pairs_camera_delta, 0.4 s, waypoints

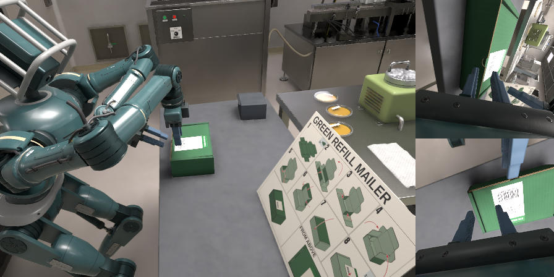R -94 -5 942, 8 81 59, -4 -58 81, 42. L -158 6 1028, 89 37 28, 46 -75 -48, 25. Base. Camera 648, -5 -83 -55

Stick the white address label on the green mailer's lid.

R: position x=+3 y=+22 z=-67 rotation rx=+2.1 ry=+1.8 rz=-2.9 grip=+28 | L: position x=-3 y=-58 z=-15 rotation rx=-0.6 ry=-8.3 rz=+12.7 grip=+45
